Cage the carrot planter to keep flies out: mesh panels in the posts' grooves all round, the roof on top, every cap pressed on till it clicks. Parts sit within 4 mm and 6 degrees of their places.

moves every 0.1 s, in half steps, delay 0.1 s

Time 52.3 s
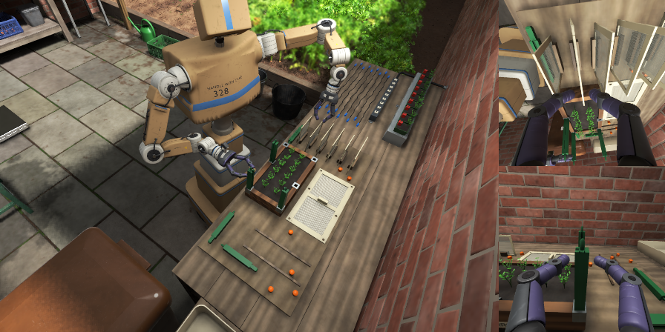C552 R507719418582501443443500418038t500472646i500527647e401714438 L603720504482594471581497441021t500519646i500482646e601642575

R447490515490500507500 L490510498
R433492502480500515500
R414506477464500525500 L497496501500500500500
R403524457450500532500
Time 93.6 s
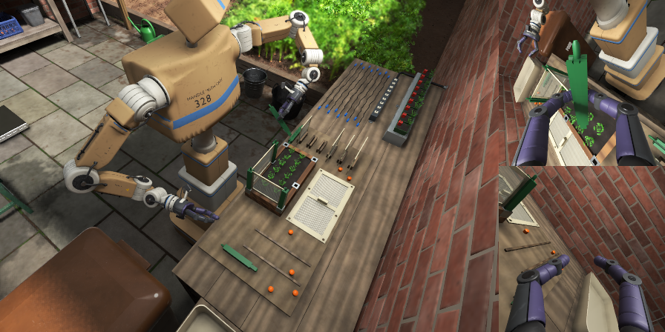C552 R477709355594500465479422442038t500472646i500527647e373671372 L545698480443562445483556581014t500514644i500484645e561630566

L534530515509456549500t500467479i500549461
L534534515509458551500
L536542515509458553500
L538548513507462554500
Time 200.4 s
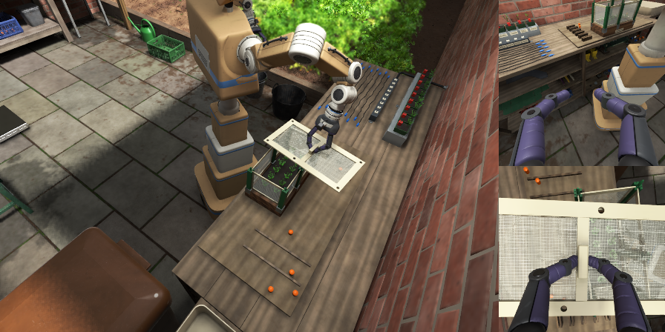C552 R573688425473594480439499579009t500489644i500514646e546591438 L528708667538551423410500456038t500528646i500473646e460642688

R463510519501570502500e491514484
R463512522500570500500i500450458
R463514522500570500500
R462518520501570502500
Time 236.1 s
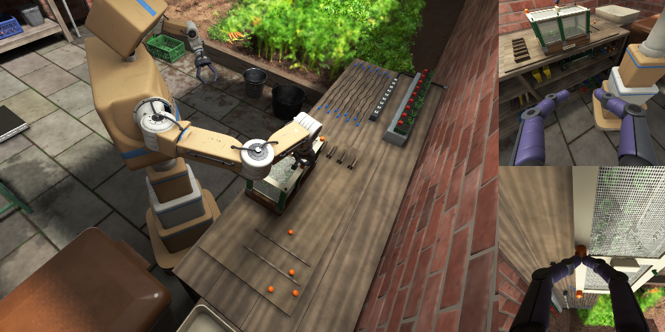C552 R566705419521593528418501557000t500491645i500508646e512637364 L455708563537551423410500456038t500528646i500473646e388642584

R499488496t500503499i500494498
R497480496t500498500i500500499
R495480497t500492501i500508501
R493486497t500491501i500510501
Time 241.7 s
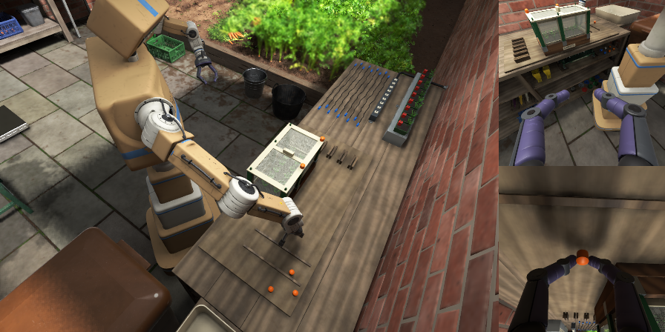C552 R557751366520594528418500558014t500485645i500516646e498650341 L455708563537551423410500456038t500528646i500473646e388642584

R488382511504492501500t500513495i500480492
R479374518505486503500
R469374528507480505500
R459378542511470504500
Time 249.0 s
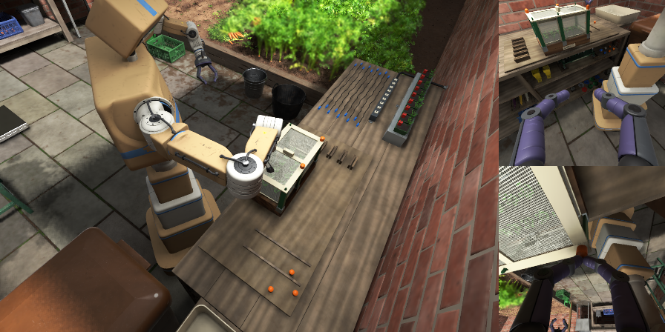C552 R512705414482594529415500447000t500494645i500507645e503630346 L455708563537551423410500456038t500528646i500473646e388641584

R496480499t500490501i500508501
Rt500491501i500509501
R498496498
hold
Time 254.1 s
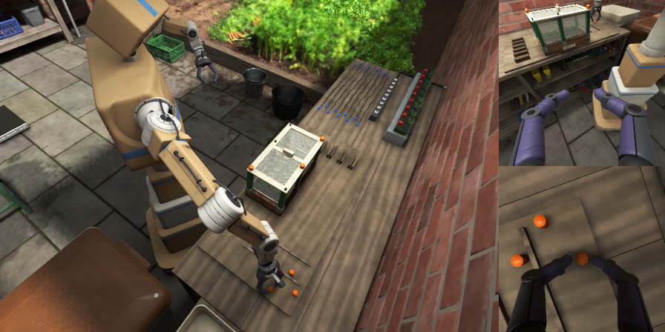C552 R532759309518594471416499446027t500478646i500522646e489647331 L455708563537551423410500456038t500528646i500473646e388641584

R498502500
Rt500504501i500497501
Rt500504500i500496500
Rt500504498i500494498
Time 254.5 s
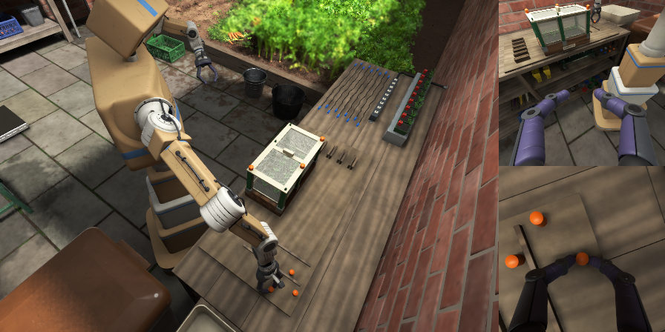C552 R532761309518594471416499446018t500483646i500517647e489648332 L455708563537551423410500456038t500528646i500473646e388641584

Rt500508496i500487495
Rt500511495i500482492
hold
Rt500512496i500483493
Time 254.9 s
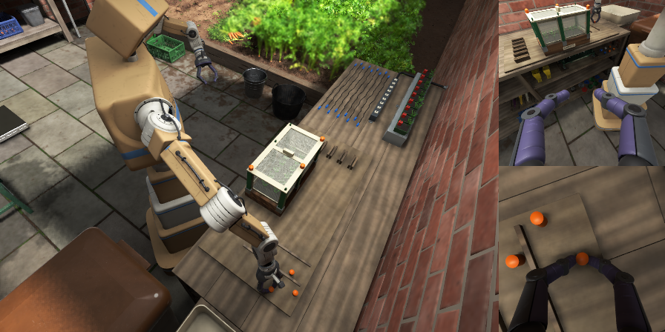C552 R532761309518594471416499446014t500485645i500515646e489648332 L455708563537551423410500456038t500528646i500473646e388641584

Rt500512495
hold
R498496498i500483493
hold
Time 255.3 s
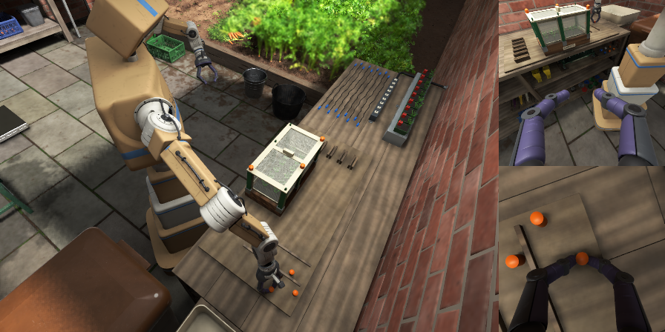C552 R532760309518594471416499446013t500485645i500515646e489648331 L455708563537551423410500456038t500528646i500473646e388641584

hold
hold
R496484501
R496466503500498500500
R500446508502496500500
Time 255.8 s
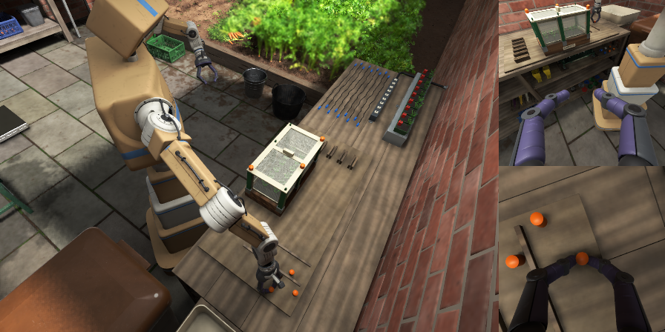C552 R532758309518594471416499446013t500485645i500515646e488645330 L455708563537551423410500456038t500528646i500473646e388641584

R502434520504490501500
R505424548509476504500t500512495i500482493
R510418573513462506500t500513495i500481492
R515416591516454507500
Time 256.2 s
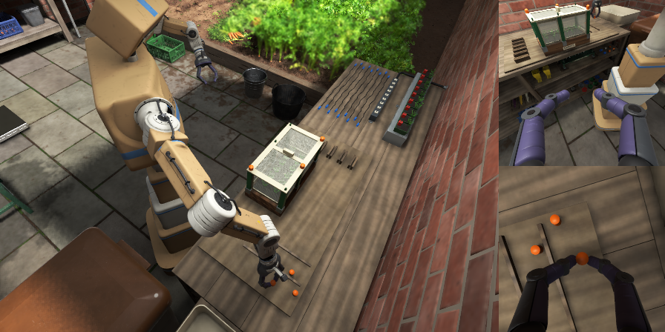C552 R533747314519595476421500439013t500485645i500515646e482639325 L455708563537551423410500456038t500528646i500473646e388641584

R517414599515448505500
R515418601513444504500
R516422603511442502500
R516424607508440498500
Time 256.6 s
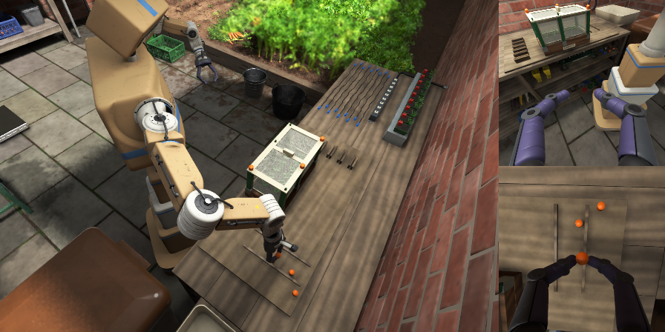C552 R537730334522597493448505415013t500485645i500515646e477635321 L455708563537551423410500456038t500528646i500473646e388641584

R517426609506438497500
R515430607503438495500
R515432611503436493500
R518434613498434490500
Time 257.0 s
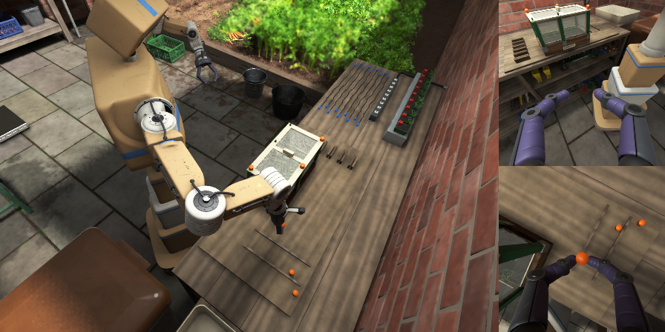C552 R541712360525596508496510401013t500485645i500515646e483633325 L455708563537551423410500456038t500528646i500473646e388641584

R517442611495434487500
R517456609493436485500e553484545 Le504500499
R515474597493444487500e549484545
R508498564494462491500t500508497i500487496
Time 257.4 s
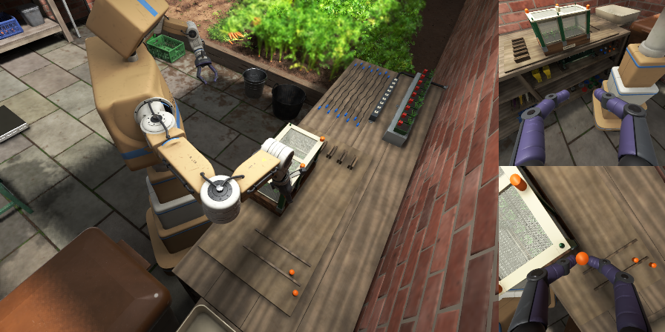C552 R545702384528595517542504409013t500485645i500515646e493630333 L455708563537551423410500456038t500528646i500473646e388641584

R502514532497480494500t500505498i500493498
R500514508
R498504500i500492497
hold
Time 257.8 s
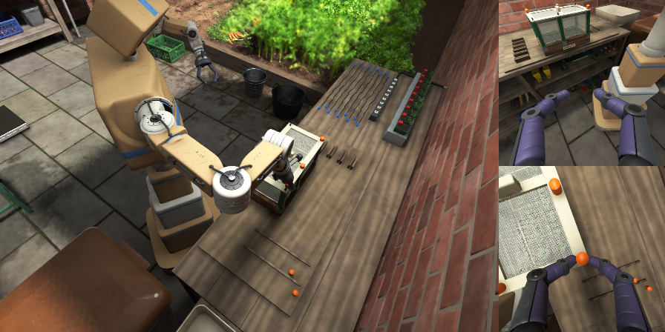C552 R546704390529594518554500416015t500485646i500516646e495630335 L455708563537551423410500456038t500528646i500473646e387641584

hold
R498498498
R493498497500500498500
R491498496501500496500
R491502496
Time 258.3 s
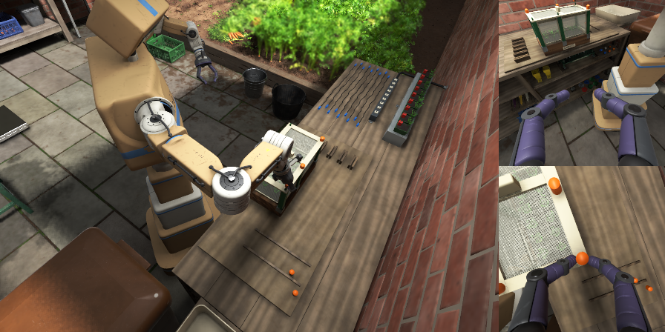C552 R546704390529594518554500416015t500484646i500516646e495631335 L455708563537551423410500456038t500528646i500473646e388641584

R495506497
R498508498
R498508500
R498508500
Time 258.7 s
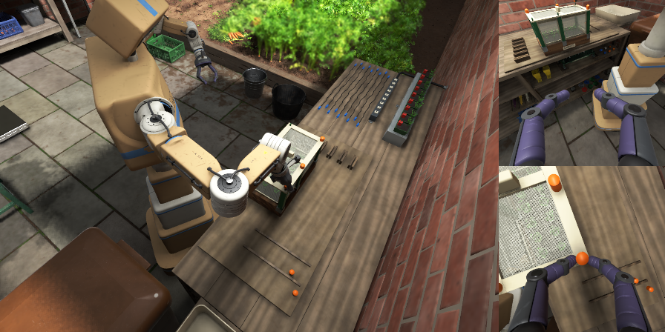C552 R545706390530593519554500416015t500484646i500516646e494631334 L455708563537551423410500456038t500528646i500473646e388641584

R498508498
R498508498
R498508498
R498508500
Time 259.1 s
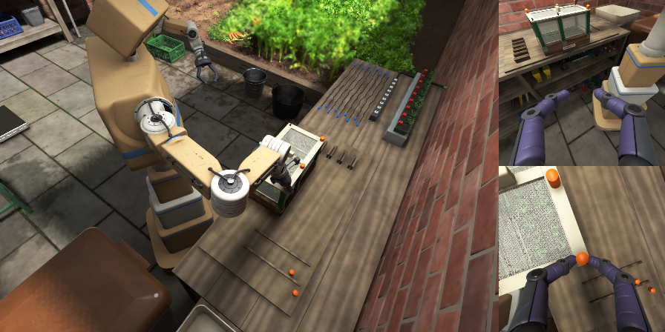C552 R545708390530593519554500416015t500485646i500516646e494632334 L455708563537551423410500456038t500528646i500473646e388641584

R498508498
R498504498
R498498498t500506498i500489496
Rt500507497i500487495
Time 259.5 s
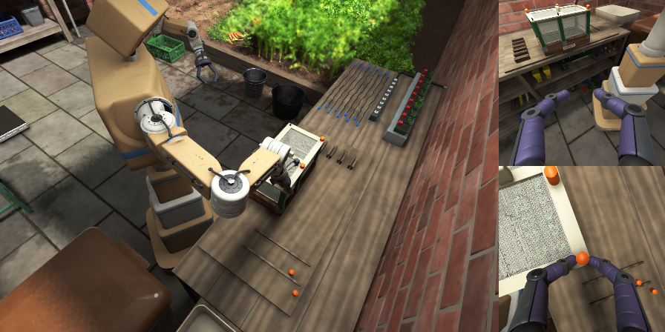C552 R545710390530593519554500416014t500485645i500515646e494632334 L455708563537551423410500456038t500528646i500473646e388641584

hold
Rt500508497
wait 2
Rt500507498i500489496
Rt500503499i500495498
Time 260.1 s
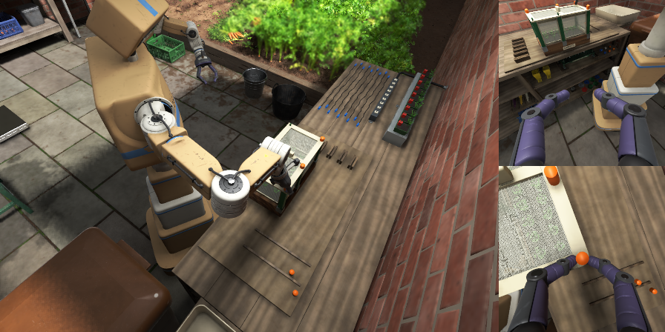C552 R545709390530593519554500416013t500485645i500515646e494632334 L455708563537551423410500456038t500528646i500473646e388641584

R498496498t500499500i500501500
Rt500497500i500503500
Rt500496500i500504500
hold
Rt500497500
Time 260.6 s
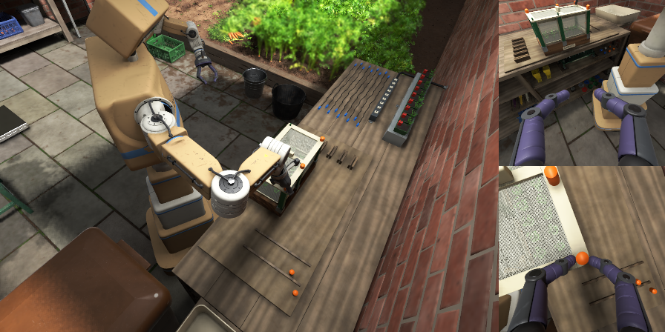C552 R545709390530593519554500416020t500482645i500518646e494632334 L455708563537551423410500456038t500528646i500473646e388641584

Rt500497500i500502500
hold
Ri500502501
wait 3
R498488500
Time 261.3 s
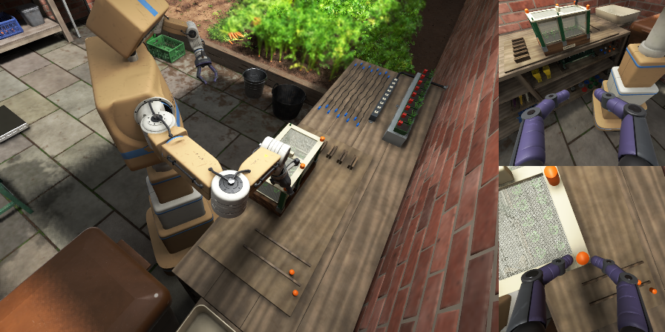C552 R545709390530593519554500416027t500478646i500522647e494632334 L455708563537551423410500456038t500528646i500473646e388641584

R500474500t500501501i500497500
R502468500t500504501i500494500
R502472500
R502482502t500506500i500494500
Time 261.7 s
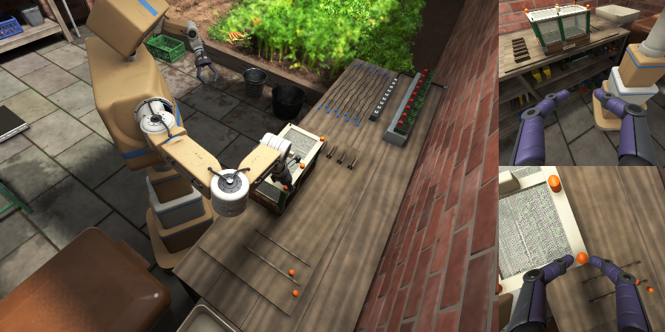C552 R546704390530593519554500416020t500481646i500518647e494631334 L455708563537551423410500456038t500528646i500473646e388641584

Rt500506500i500494500
Rt500506500i500494500
Rt500506500i500494500
Rt500506500i500494500
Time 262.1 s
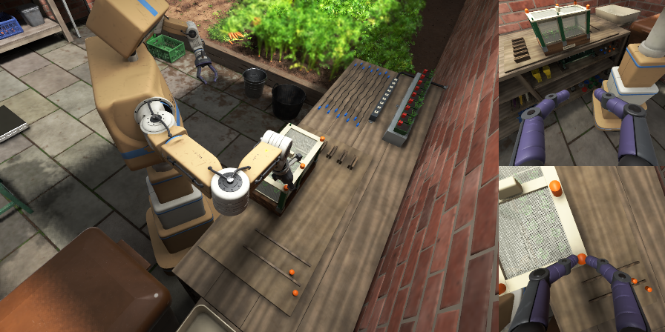C552 R546703390530593519554500416007t500488646i500511647e494631334 L455708563537551423410500456038t500528646i500473646e388641584

Rt500506500i500494500
Rt500504499i500496499
Rt500513494i500481491
R498502498t500526484i500463475
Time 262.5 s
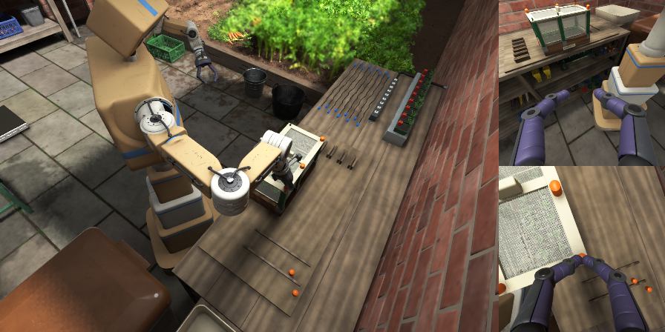C552 R546704390530593519554500416000t500494646i500506647e494631334 L455708563537551423410500456038t500528646i500473646e388641584

R498506498t500526483i500463473
R498512498t500519489i500472482
R498516498t500512493i500481489
R498522498t500505497i500491496
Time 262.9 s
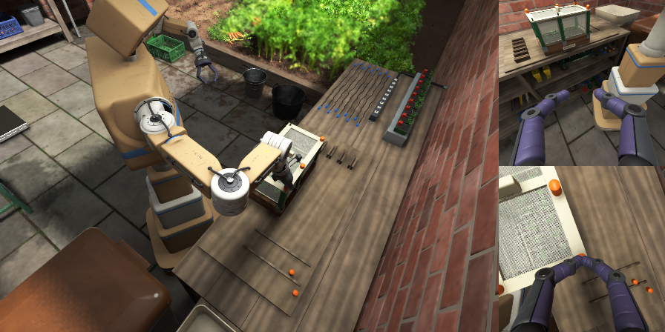C552 R546705390531593519553499416000t500494645i500505645e494631334 L455708563537551423410500456038t500528646i500473646e388641584

R497526496498500502500t500503498i500495498
R497526496
Rt500505498i500494499
R495512495
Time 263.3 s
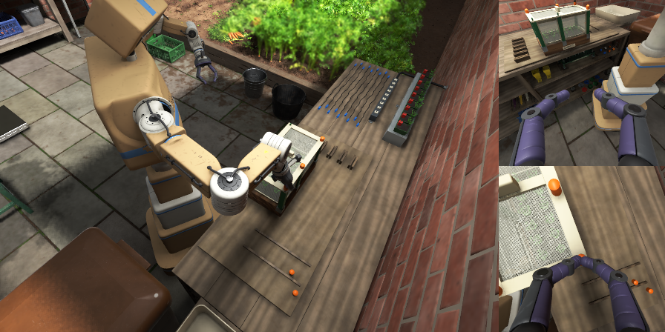C552 R546705391531593519553499415000t500493645i500505643e495631335 L455708563537551423410500456038t500528646i500473646e388641584

R495500495t500506499
R497488496t500504499i500496500
R498480498t500498500i500503501
R496480499t500492501i500508501
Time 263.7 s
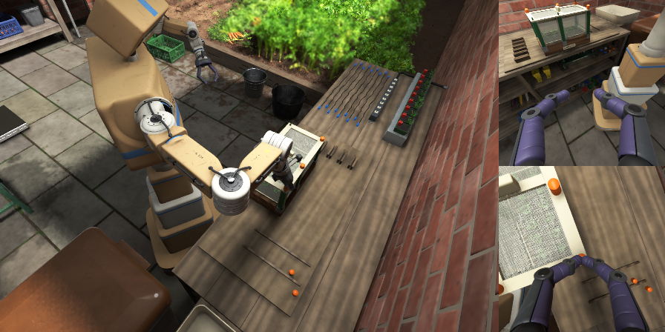C552 R546703390530594518554499416000t500493645i500506646e495631335 L455708563537551423410500456038t500528646i500473646e388641584

Rt500491501i500510501
Ri500508501
hold
hold
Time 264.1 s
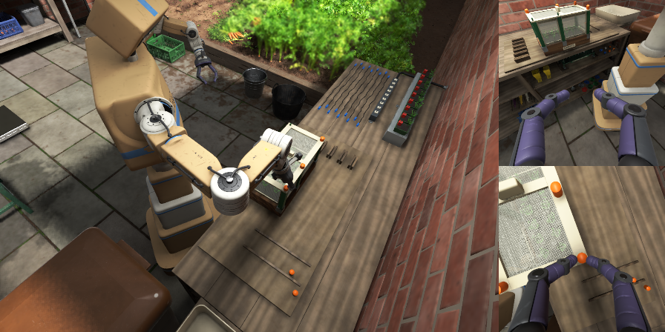C552 R546702390530594518554499416015t500484646i500516647e494630334 L455708563537551423410500456038t500528646i500473646e388641584

hold
R498486498t500496500i500503500
R498470500
R505448503505500493500i500503500
R511428506511500486500
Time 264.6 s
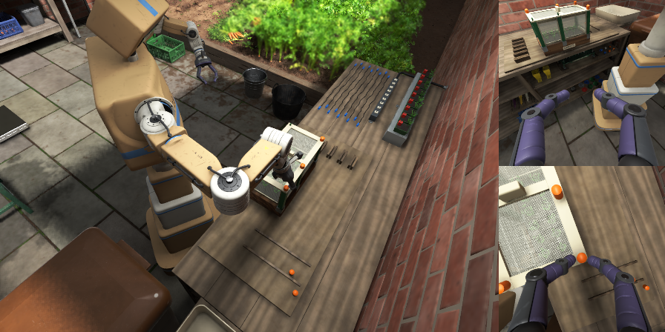C552 R546699390530594518554499416020t500481646i500517647e494630334 L455708563537551423410500456038t500528646i500473646e388641584

R519408502518500476500
R524400495522500467500
R525396483521502461500
R523398471515504460500
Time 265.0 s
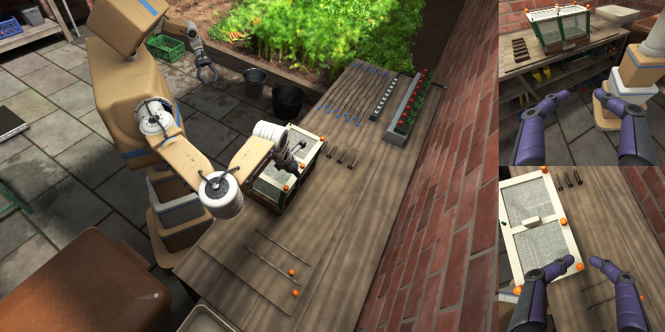C552 R551679391548582530553500415022t500480646i500519647e485628326 L455708563537551423410500456038t500528646i500473646e388641584

R516404466509506464500
R510420468506506468500
R503444475504504477500
R501466484501502485500
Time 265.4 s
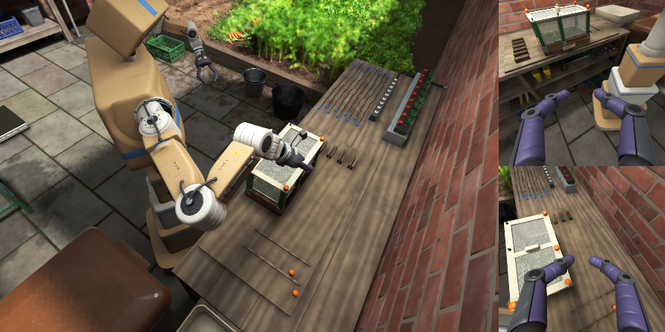C552 R555662385566567533550494413022t500480646i500519647e478629322 L455708563537551423410500456038t500528646i500473646e388641584

R499482494
hold
hold
R498498498
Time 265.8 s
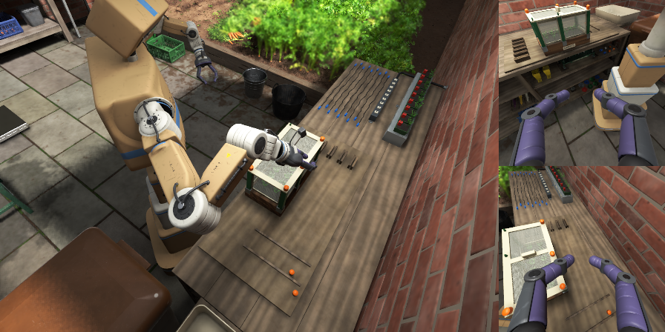C552 R556658383570563533549491413022t500480646i500519647e475630320 L455708563537551423410500456038t500528646i500473646e388641584

hold
R498506498e502508500 L498506498e506516499
R498522498e500520500 L498522498e510538498
R498538500e500534500 L498536498e513556495
R498550500e498538498 L498548498e517562495
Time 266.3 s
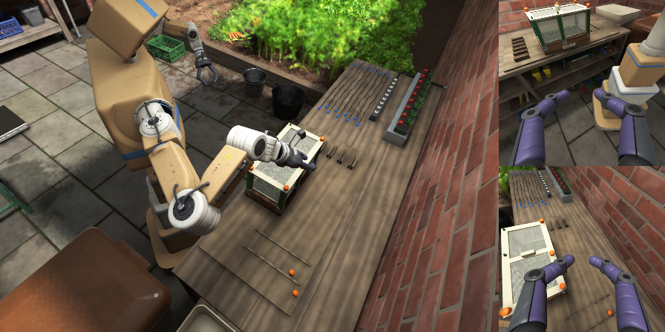C552 R556661383570563533549491413022t500480646i500519647e475633320 L455712563537551423410500456038t500528646i500473646e389648584

R498548500e495536497 L498548498e517558495
R498538498e498532498 L498538498e512548498
R498534498e500534500 L498534498e510546498
R498536498e500536500 L498536498e510548498
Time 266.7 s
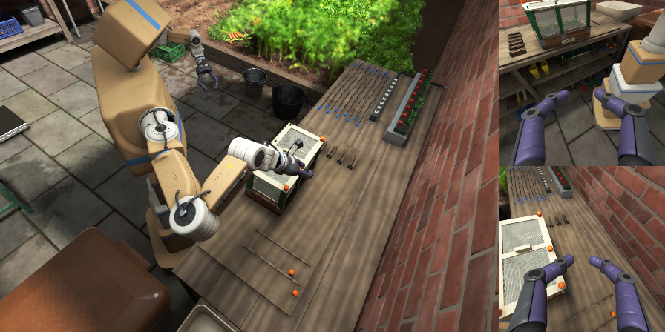C552 R556671383570563533549491413022t500480646i500519647e474641320 L455722563537551423410500456038t500528646i500473646e391659583

R498534498e500536500 L500534498e510546498
R498538498e500536500 L498536498e510548498
R498532498e502536502 L498532498e510548498
R496522501e505534503 L498522498e506544499
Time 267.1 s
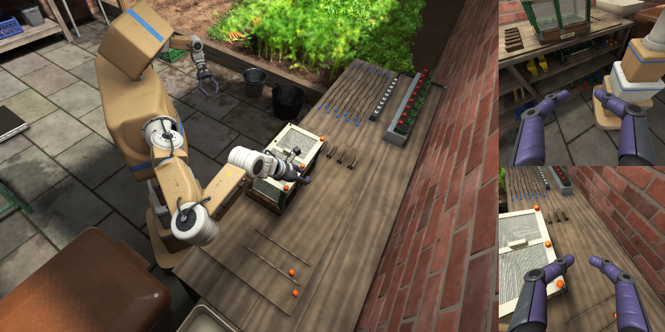C552 R556679383570563533549491413022t500480646i500519647e474648319 L455730563537551423410500456038t500528646i500473646e392669583

Le506526499
hold
hold
hold
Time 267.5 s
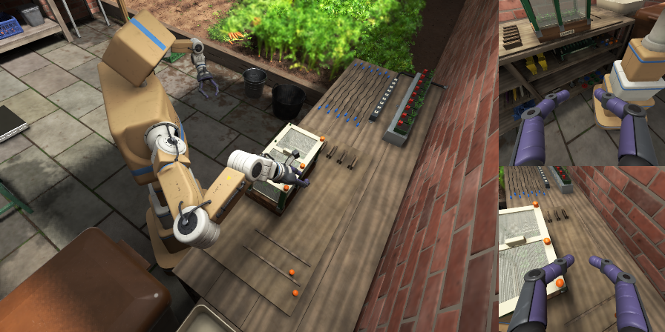C552 R556681383570563533549491413022t500480646i500519647e474650320 L455732563538551423410500456038t500528646i500473646e392673583

hold
R503488493502504502500t500494500i500506500
R510482486507510507500
R525502471514522520500
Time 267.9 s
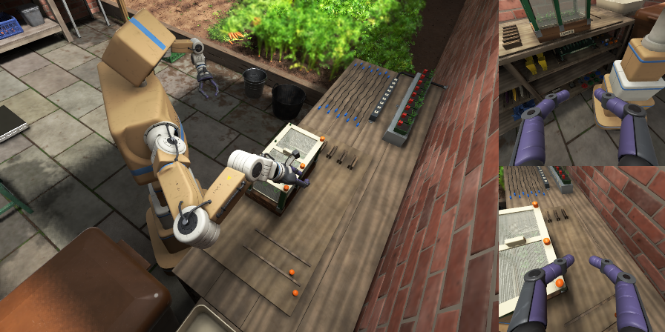C552 R556681383570563532548492412024t500479647i500520647e474650320 L455732563537551423410500456038t500528646i500473646e392673583

R538530454520534531500
R541562439523544536500
R537584428521550537500
R528596421517550535500
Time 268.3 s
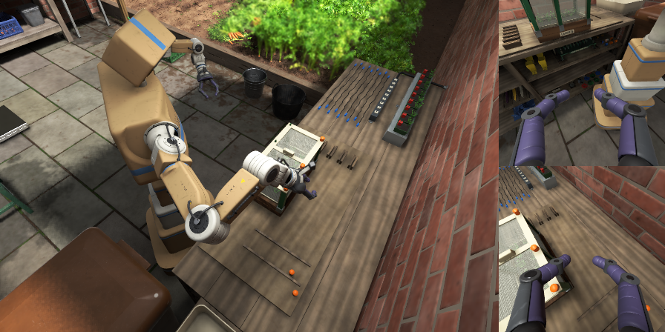C552 R564689372562574526522515404034t500474647i500525647e482654324 L455732563537551423410500456038t500528646i500473646e392673583

R521602417513552534500
R510602417508552531500
R500600414503550528500
R493596412501548524500
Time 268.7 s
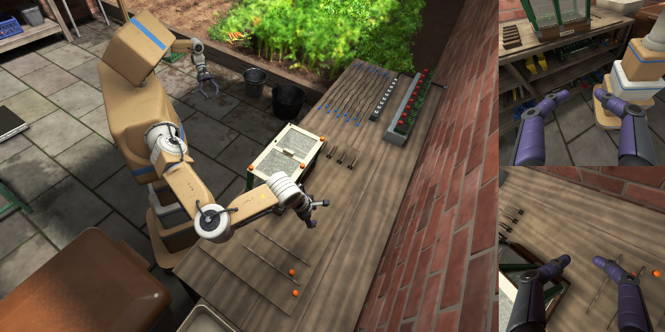C552 R568711355550586512481524405034t500474647i500525647e486659326 L455732563537551423410500456038t500528646i500473646e392673583

R486594407498550523500
R480586406494548520500
R475582401491548518500
R470574398489548516500
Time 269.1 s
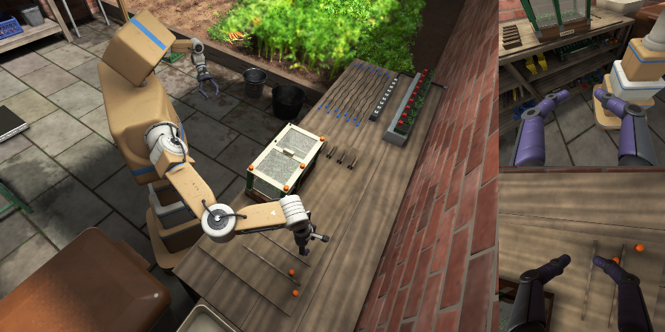C552 R565730334536593496446517417034t500474647i500525647e488663329 L455732563537551423410500456038t500528646i500473646e392673583

R466568397486546513500
R465558403484542511500
R467548411483538507500
R476534437487526505500
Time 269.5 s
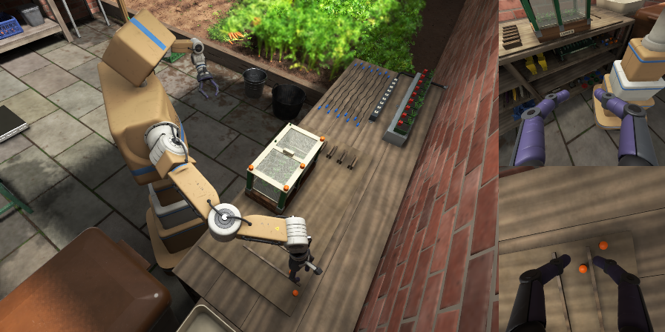C552 R558745313522595478421504438034t500474647i500525647e491667332 L455732563537551423410500456038t500528646i500473646e392673583

R485524462490514502500
R493510483
hold
hold
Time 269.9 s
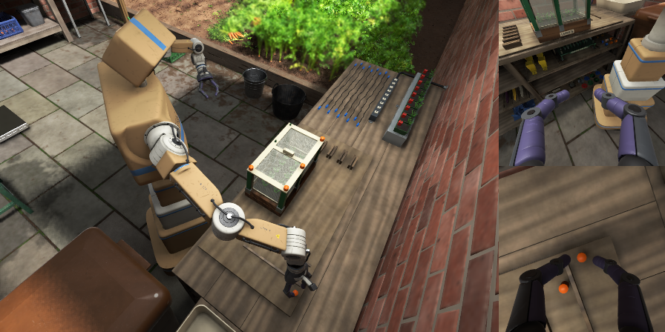C552 R556750305519594471416500446034t500474647i500525647e492669333 L455732563537551423410500456038t500528646i500473646e392673583

hold
hold
R496512503
R496526503
R496536503
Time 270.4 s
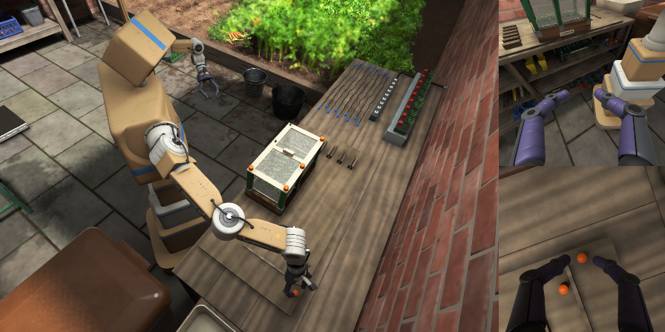C552 R556752306519594471416500446034t500474647i500525647e492671334 L455732563537551423410500456038t500528646i500473646e392673583

R496536501500502500500t500507500i500493500
R496534503t500503499i500497499
R496524501t500507498i500490497
R496512501t500506500i500494500
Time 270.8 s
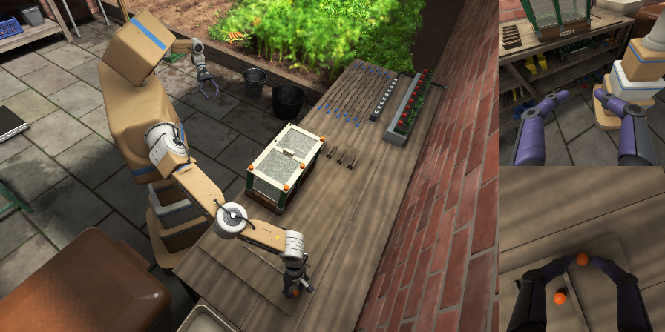C552 R556760306518594471416500446026t500478646i500521646e493674336 L455732563537551423410500456038t500528646i500473646e392673583

Rt500504501i500497501
Rt500503501i500498502
Rt500502499i500496499
Rt500507496i500487494
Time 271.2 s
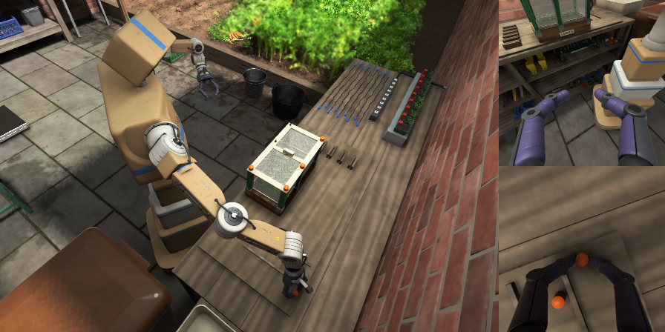C552 R556761306518594471416500446018t500483647i500517647e493675337 L455732563537551423410500456038t500528646i500473646e392673583

Rt500512494i500480490
Rt500512494
Rt500513495i500482493
Ri500483493
